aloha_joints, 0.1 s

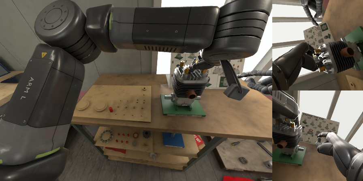R joints -18 117 38 122 -104 24 -110, 528 -194 179, 29 49 -82, 92 9 38, 0, tips 33 78 94, 29 110 121, 5 40 64, -10 38 59, -22 37 55. L joints 138 11 -99 96 68 -76 24, 561 -23 233, 57 49 -66, -65 76 0, 11, tips 17 -29 124, 15 -66 126, 7 -44 64, -10 -41 58, -22 -41 52. Torso joints 170. Base. Head 25 30. Camera 167 34 410, 68 37 -63, 41 -91 -8
[2.407, 0.194, -1.732, 1.675, 1.191, -1.322, 0.419, 0.12, 0.017, -0.029, 0.124, 0.015, -0.066, 0.126, 0.007, -0.044, 0.064, -0.010, -0.041, 0.058, -0.022, -0.041, 0.052, -0.311, 2.048, 0.659, 2.121, -1.820, 0.416, -1.918, 0.00, 0.033, 0.078, 0.094, 0.029, 0.110, 0.121, 0.005, 0.040, 0.064, -0.010, 0.038, 0.059, -0.022, 0.037, 0.055, 0.170, 0.000, 0.000, 0.000, 0.435, 0.525]

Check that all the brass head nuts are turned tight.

[2.403, 0.205, -1.733, 1.678, 1.190, -1.316, 0.415, 0.14, 0.015, -0.027, 0.124, 0.015, -0.067, 0.125, 0.007, -0.044, 0.070, -0.010, -0.040, 0.064, -0.021, -0.040, 0.057, -0.312, 2.050, 0.661, 2.121, -1.821, 0.417, -1.916, 0.00, 0.032, 0.078, 0.094, 0.029, 0.110, 0.121, 0.005, 0.040, 0.064, -0.010, 0.037, 0.059, -0.022, 0.037, 0.055, 0.170, 0.000, 0.000, 0.000, 0.434, 0.525]
